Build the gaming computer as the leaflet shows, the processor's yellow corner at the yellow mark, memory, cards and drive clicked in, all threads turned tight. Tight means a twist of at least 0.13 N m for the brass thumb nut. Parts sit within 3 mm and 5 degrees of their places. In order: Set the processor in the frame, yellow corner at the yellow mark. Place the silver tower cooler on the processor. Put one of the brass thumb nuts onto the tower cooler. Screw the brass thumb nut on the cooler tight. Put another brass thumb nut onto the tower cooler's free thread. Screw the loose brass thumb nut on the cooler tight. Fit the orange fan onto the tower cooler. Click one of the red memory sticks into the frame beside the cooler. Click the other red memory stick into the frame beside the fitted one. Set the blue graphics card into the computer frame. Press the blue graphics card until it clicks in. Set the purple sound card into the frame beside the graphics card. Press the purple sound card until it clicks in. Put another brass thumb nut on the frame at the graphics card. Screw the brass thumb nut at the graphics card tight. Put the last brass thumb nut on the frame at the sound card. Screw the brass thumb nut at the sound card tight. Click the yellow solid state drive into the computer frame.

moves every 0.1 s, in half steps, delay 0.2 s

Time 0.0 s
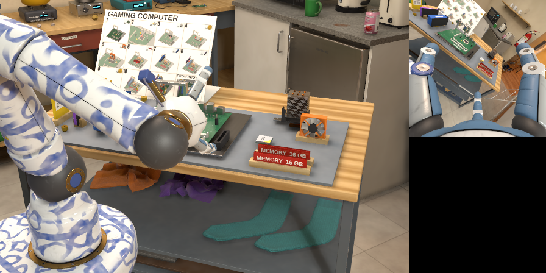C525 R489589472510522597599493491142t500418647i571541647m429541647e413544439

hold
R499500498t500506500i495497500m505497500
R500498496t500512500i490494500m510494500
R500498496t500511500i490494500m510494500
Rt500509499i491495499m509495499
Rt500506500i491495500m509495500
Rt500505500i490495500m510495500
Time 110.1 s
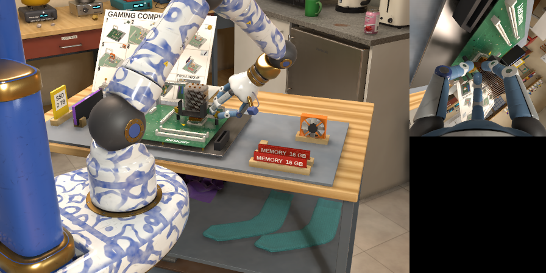C525 R504637590433570525429430507016t500484647i514508647m487508647e497544531

R505502540
R487500548e492516527
R478500527
R480500501
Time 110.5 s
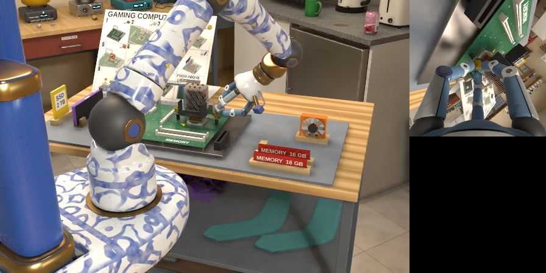C525 R507637594433570525429430507016t500484646i514508647m486508647e499547533

R493498486
R505498484
R508500480t500501500
R503500476
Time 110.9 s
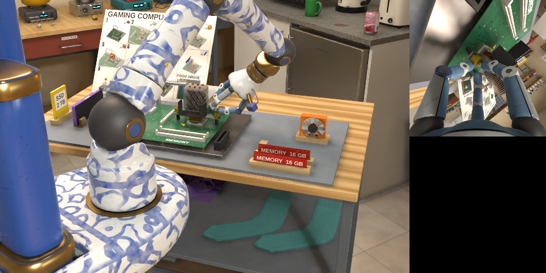C525 R504637596433570525429430507016t500483647i514508647m487508647e497547535

R494500476
R487500480t500502500
R482498487
R481500490t500503499
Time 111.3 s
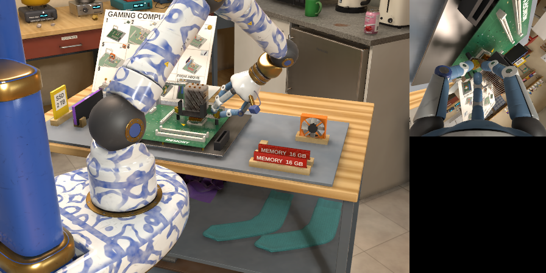C525 R505637592433570525429430507017t500482647i514508647m487508647e496545532

R491500487t500504499
R507500487
R526500502t500503499
R534500525t500499500
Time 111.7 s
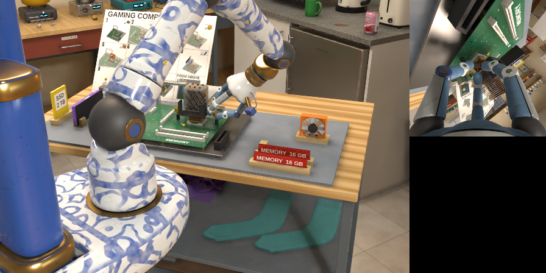C525 R503637589433570525429430507015t500485647i514508647m487508647e496543531

R517500545
R493500551
R480500526t500499500
R480500501
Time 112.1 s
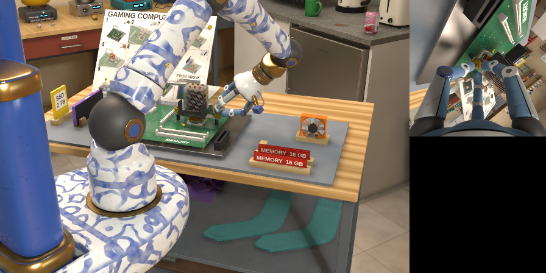C525 R507637594433570525429430507015t500485647i514508647m486508647e498547533

R493498486
R505498484
R505500479
R501500477
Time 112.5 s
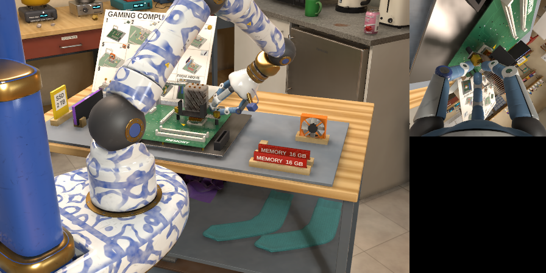C525 R504637596433570525429430507017t500483647i514508647m486508647e497547534

R495500478t500502500
R488500481t500502499
R482500487t500503499
R479500491e485490501
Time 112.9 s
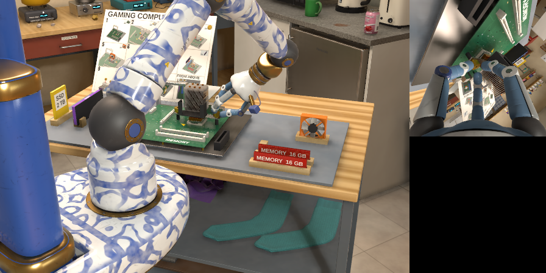C525 R505637592433570525429430507017t500482647i514508647m486508647e497545532

R484498495
Rt500504499
R496500502
hold
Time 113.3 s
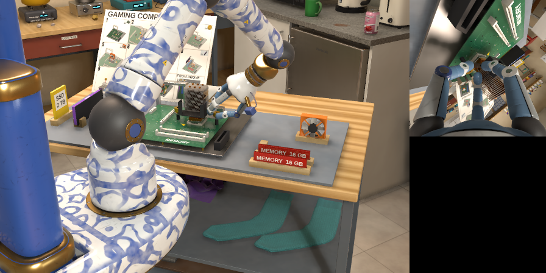C525 R502637590433570525429430507017t500483647i514508647m486508647e495543531

hold
Rt500504498
hold
R504498498
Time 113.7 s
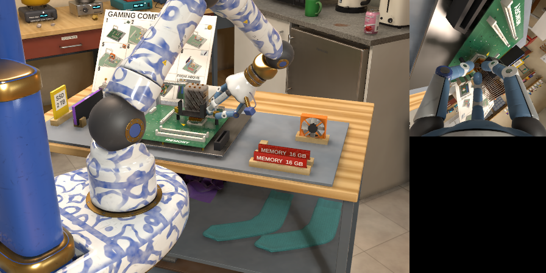C525 R502637590433570525429430507016t500483647i514508647m486508647e495543532

R511498492
R521498509
R527500538t500500501
R515502542t500498501
R495502521t500497501
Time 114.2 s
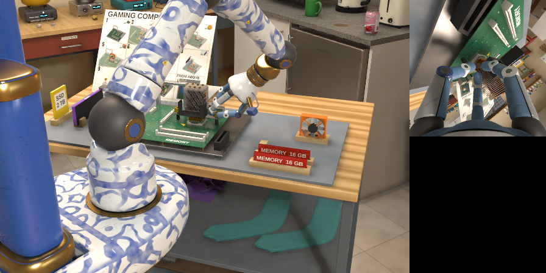C525 R505637591433570525429430507014t500487645i514508647m486508647e497546533

R490498494
R495498482t500499500
R493500479
R487500480
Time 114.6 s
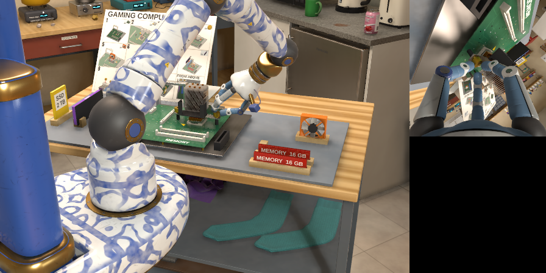C525 R505637594433570525429430507017t500483647i514508647m486508647e497546533

R487500484t500502500
R492500493t500503499
hold
Rt500503499
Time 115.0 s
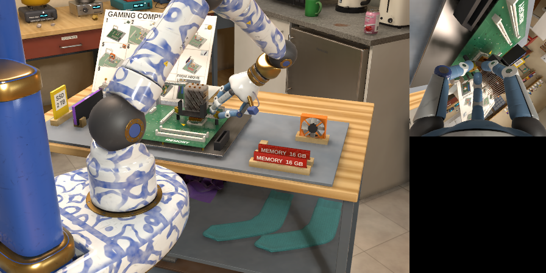C525 R504637591433570525429430507017t500482647i514508647m486508647e496544532

Rt500503499
R503500496
R511500494t500504499
R516500510
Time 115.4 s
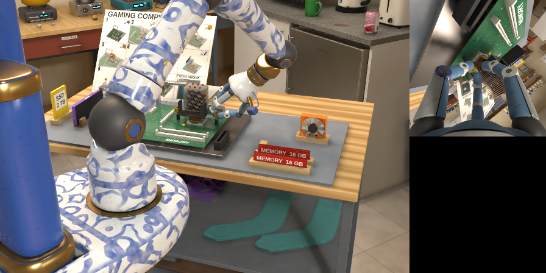C525 R504637590433570525429430507017t500483647i514508647m486508647e496544532

R516500535t500501500
R504500534t500498500
R491500514
R489498492
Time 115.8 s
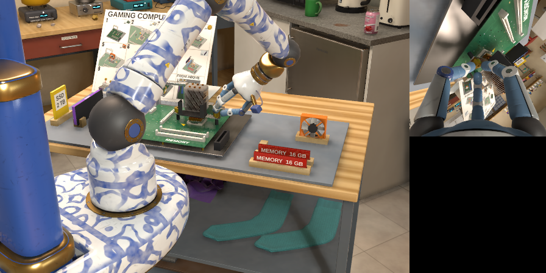C525 R506637595433570525429430507015t500486646i514508647m486508647e498548534

R493498483
R494500480t500501500
R489500479
R487500484
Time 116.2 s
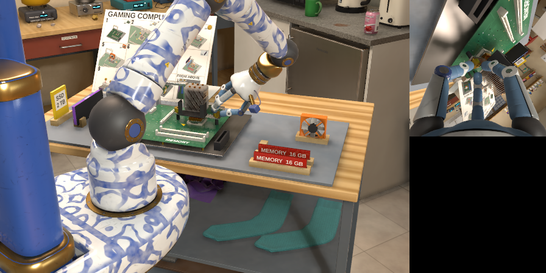C525 R505637592433570525429430507017t500483647i514508647m486508647e497546532

hold
Rt500503500
hold
hold
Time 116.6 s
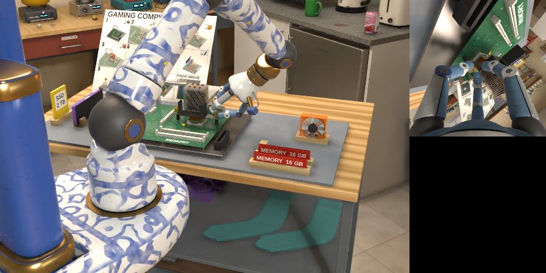C525 R504637590433570525429430507017t500483647i514508647m486508647e497544531

Rt500503499
hold
R500500500
R507500496
R513500504t500503498
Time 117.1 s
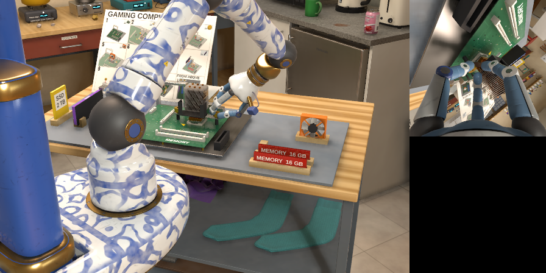C525 R504637590433570525429430507016t500484647i514508647m486508647e497544531

R516498526t500501499
R510500536t500499500
R496500522t500498501e494508514
R488500499
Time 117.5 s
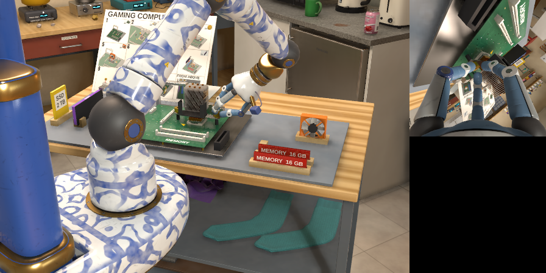C525 R506637593433570525429430507015t500486646i514508647m486508647e498547533

R492498484
R493500479
R489500479
R487498484
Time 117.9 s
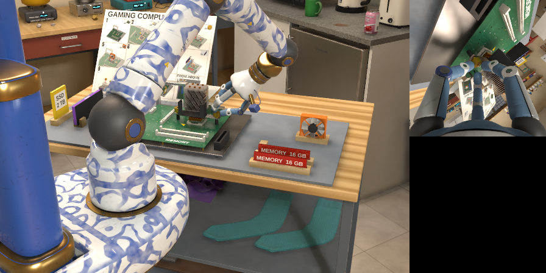C525 R505637594433570525429430507016t500483647i514508647m486508647e497546534

R489500492t500502499
R495500498t500503499
hold
hold
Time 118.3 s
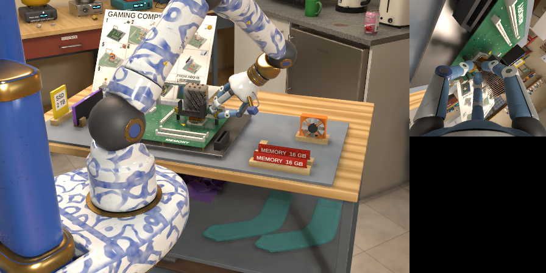C525 R504637590433570525429430507017t500483647i514508647m486508647e496544532

R504500495t500503499
R512500496
R516500517
R515500537t500499500
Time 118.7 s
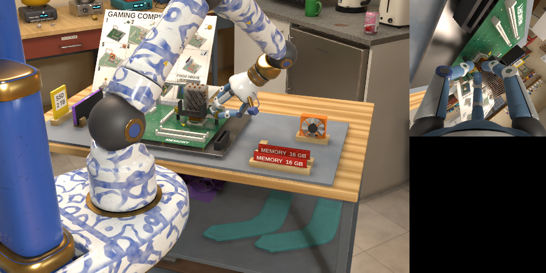C525 R504637590433570525429430507016t500484647i514508647m486508647e496544532

R501500529
R489500508
R488498490
R494498480
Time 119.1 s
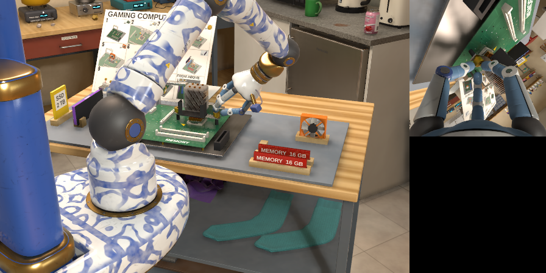C525 R505637595433570525429430507016t500484646i514508647m486508647e498547534

R492500477
R487500480
hold
R492500497t500503500
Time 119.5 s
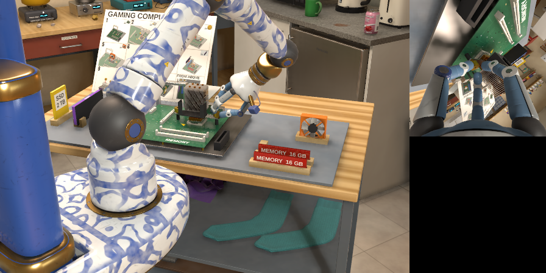C525 R505637592433570525429430507017t500482647i514508647m486508647e497545532

hold
Rt500503499
R497500499t500504499
R504500495
R512500496t500504499
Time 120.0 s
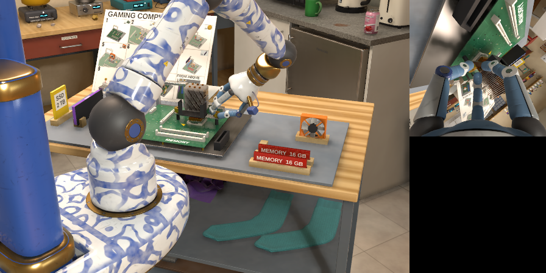C525 R504637591433570525429430507017t500483647i514508647m486508647e496544531

R516500517t500503498
R515500537t500500499
R500500530t500498500
R488500506
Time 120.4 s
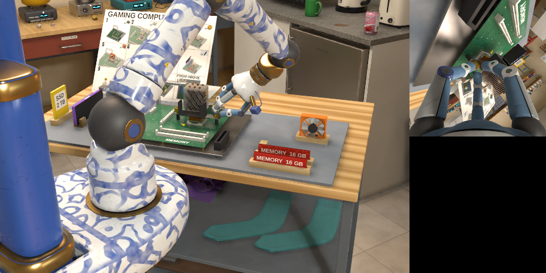C525 R506637594433570525429430507014t500486646i514508647m486508647e498547533

R487498489
R493500481
R490500476
R487498480t500501500e487488498
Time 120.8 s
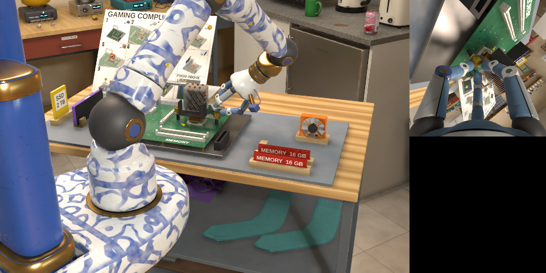C525 R505637594433570525429430507017t500483647i514508647m486508647e497546533

R487500489e489492501
Rt500503499
Rt500503499
R496500502t500504499
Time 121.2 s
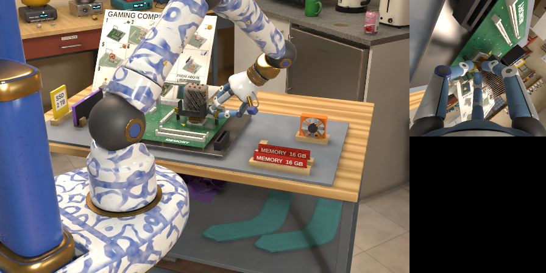C525 R504637591434570525429430507017t500482647i514508647m486508647e496544532

R498498501498500501500t500501499i503501500m497502500
R503492496489506501500t500497499i505503500m494503500
R508486494477512503500t500496499m495503500
R511486499457522504500
R509492509441532504500
